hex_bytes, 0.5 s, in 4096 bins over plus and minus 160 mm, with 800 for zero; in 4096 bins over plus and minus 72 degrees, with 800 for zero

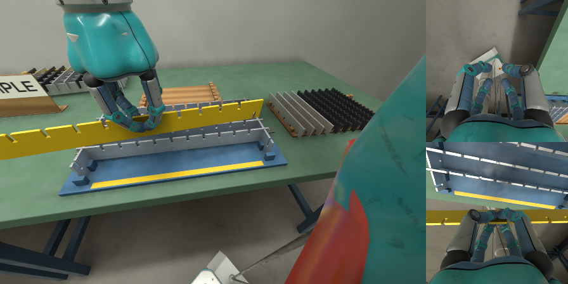R -102 135 184, 0 100 1, 89 0 -45, 3, tips 0 -9 121, 9 0 122, 0 7 122, -7 0 123. L -480 105 -121, 0 100 0, -85 0 53, 27, tips 0 20 123, 20 0 123, 0 -20 123, -20 0 123. Base. Head -44 44. Camera 269, 0 69 72, 100 0 0

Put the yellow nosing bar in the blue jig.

80A7EA803800800800FFF80080080080080080080080080080080080080180280A800800800C7F80080080080080080080080080080080080084B85C6F7800800
